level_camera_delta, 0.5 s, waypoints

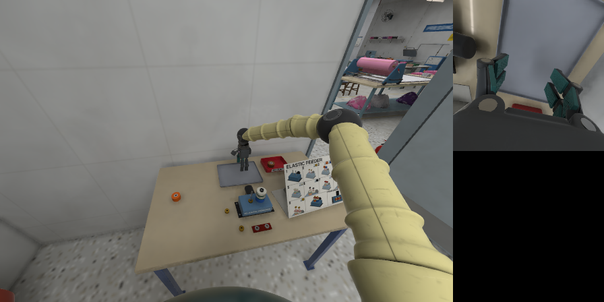R 107 679 778, 1 100 0, -19 0 98, 80. Camera 785, 0 59 81, 100 0 0

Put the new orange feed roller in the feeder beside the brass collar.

R333510428500500500500
